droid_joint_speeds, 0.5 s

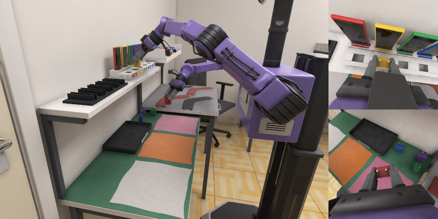R joints 153 85 22 120 91 51 -32, 508 -288 887, 47 46 -75, 70 -71 0, 35. L joints 129 -12 69 50 -57 -83 84, 639 -109 1135, 70 -2 -71, -3 -100 0, 35. Torso joints 645. Base. Camera 310 873 1254, 18 -92 -35, -98 -19 2

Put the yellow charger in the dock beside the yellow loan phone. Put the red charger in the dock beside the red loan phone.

[0.00, 0.00, 0.00, 0.00, 0.00, 0.00, 0.00, 1.00, -0.06, -0.03, -0.01, -0.09, -0.03, 0.03, -0.05, 0.73, 0.000, 0.000, 0.000, 0.000]
